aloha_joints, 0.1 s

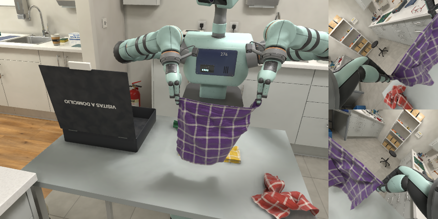R joints 90 51 -53 90 97 -97 86, 599 -110 289, -1 15 -99, 100 5 0, 0, tips 13 36 105, 14 44 106, 6 37 54. L joints 101 58 -67 89 105 -88 74, 595 132 313, -1 -5 -100, -99 17 0, 0, tips 13 -36 106, 13 -47 106, 5 -38 54. Torso joints 252. Base. Camera 1310 -8 598, -89 -18 -43, -20 98 1
[1.758, 1.005, -1.172, 1.556, 1.826, -1.530, 1.283, 0.00, 0.013, -0.036, 0.106, 0.013, -0.047, 0.106, 0.005, -0.038, 0.054, 1.569, 0.886, -0.933, 1.566, 1.692, -1.688, 1.503, 0.00, 0.013, 0.036, 0.105, 0.014, 0.044, 0.106, 0.006, 0.037, 0.054, 0.252, 0.000, 0.000, 0.000]

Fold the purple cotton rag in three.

[1.772, 0.966, -1.213, 1.520, 1.773, -1.547, 1.397, 0.00, 0.014, -0.049, 0.102, 0.015, -0.035, 0.102, 0.005, -0.037, 0.054, 1.608, 0.870, -0.961, 1.523, 1.692, -1.739, 1.512, 0.00, 0.013, 0.047, 0.102, 0.016, 0.035, 0.102, 0.006, 0.037, 0.054, 0.252, 0.000, 0.000, 0.000]
